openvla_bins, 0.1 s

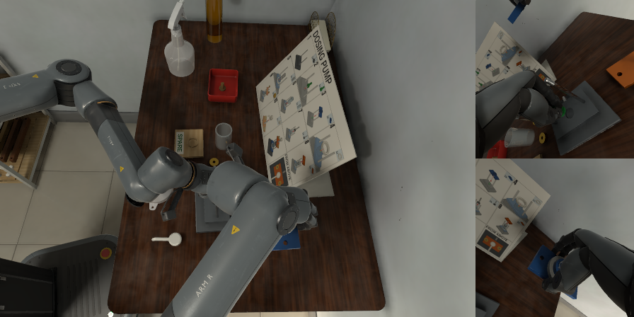R 93 113 632, -5 46 89, 100 -6 8, 53, tips 16 12 124, 27 81 124, 6 81 124, -16 82 121. L -57 94 790, -7 32 94, -99 5 -9, 0, tips 17 -37 123, 24 -49 124, 6 -57 125, -13 -47 121. Camera 844, 5 -45 -89

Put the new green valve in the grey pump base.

128 128 128 128 128 128 100 128 128 128 128 128 128 128 128 128 128 128 128 128 129 129 128 128 128 0 128 128 128 128 128 128 128 128 128 128 128 128
